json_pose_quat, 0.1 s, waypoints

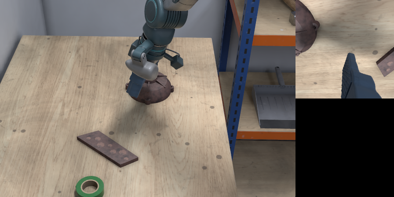R 646 36 990, 27 16 -95, -35 93 6, 70. Camera -47 652 1705, 56 -54 -62, -69 -72 0
{"arm": {"position": [0.646, 0.036, 0.990], "rotation": [0.147, -0.173, 0.972, 0.058], "gripper": 0.070}}

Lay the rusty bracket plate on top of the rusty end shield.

{"arm": {"position": [0.600, 0.125, 0.989], "rotation": [0.064, -0.109, 0.991, 0.051]}}
